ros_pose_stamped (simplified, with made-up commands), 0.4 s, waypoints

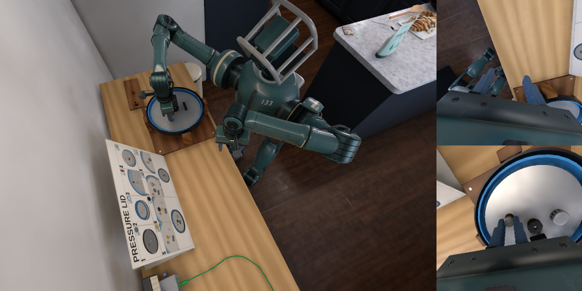R 399 -244 132, 0 0 -100, -57 -82 0, 18. L 371 79 194, 0 0 -100, 58 -82 0, 60. Base. Camera 685 273 901, -37 -30 -88, -67 74 3
right_pose: {position: {x: 0.3992, y: -0.2440, z: 0.1318}, orientation: {x: -0.955, y: 0.298, z: -0.002, w: 0.000}}
right_gripper: {position: 0.0182}
left_pose: {position: {x: 0.3711, y: 0.0787, z: 0.1944}, orientation: {x: 0.953, y: 0.303, z: 0.001, w: 0.001}}
left_gripper: {position: 0.0603}
base: {forward: 0.0000, left: 0.0000, turn_left: 0.000}

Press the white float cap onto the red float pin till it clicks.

right_pose: {position: {x: 0.3992, y: -0.2440, z: 0.1268}, orientation: {x: -0.953, y: 0.302, z: -0.001, w: 0.001}}
right_gripper: {position: 0.0082}
left_pose: {position: {x: 0.3717, y: 0.0787, z: 0.1941}, orientation: {x: 0.955, y: 0.298, z: 0.000, w: 0.000}}
base: {forward: 0.0002, left: -0.0003, turn_left: 0.000}
